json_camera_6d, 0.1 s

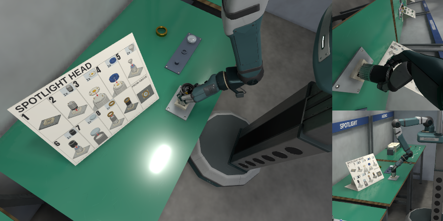R 83 -74 747, -50 -16 85, -75 58 -32, 48, tips 15 14 125, 24 77 125, 7 77 125. Camera 757, 8 -39 -92
{"arm": {"position": [0.083, -0.074, 0.747], "rotation": [0.446, 0.796, 0.410, -0.745, 0.583, -0.323], "gripper": 0.048, "thumb": [0.015, 0.014, 0.125], "index": [0.024, 0.077, 0.125], "middle": [0.007, 0.077, 0.125]}}

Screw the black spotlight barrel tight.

{"arm": {"position": [0.081, -0.075, 0.746], "rotation": [0.387, 0.917, 0.099, -0.881, 0.399, -0.256], "gripper": 0.033, "thumb": [0.016, 0.026, 0.123], "index": [0.024, 0.072, 0.124], "middle": [0.006, 0.072, 0.124]}}
